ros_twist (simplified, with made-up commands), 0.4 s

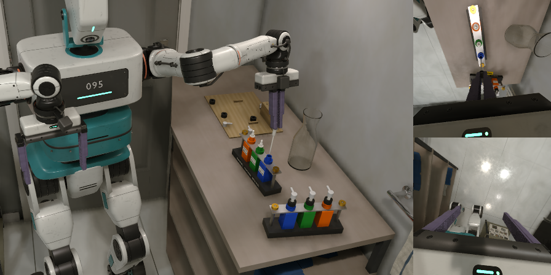R 333 -168 257, 0 0 -100, 0 -100 0, 128. L 356 507 244, 31 -2 -95, 9 100 0, 7. Base. Camera 1310 -381 1088, -67 45 -58, 49 87 10

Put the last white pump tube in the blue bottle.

right_twist: {linear: {x: 0.000, y: 0.000, z: 0.000}, angular: {x: 0.00, y: 0.00, z: 0.00}}
right_gripper: {position: 0.128}
left_twist: {linear: {x: 0.000, y: 0.003, z: -0.038}, angular: {x: -0.03, y: -0.02, z: 0.00}}
left_gripper: {position: 0.005}
cmd_vel: {linear: {x: 0.000, y: 0.000}, angular: {z: 0.000}}
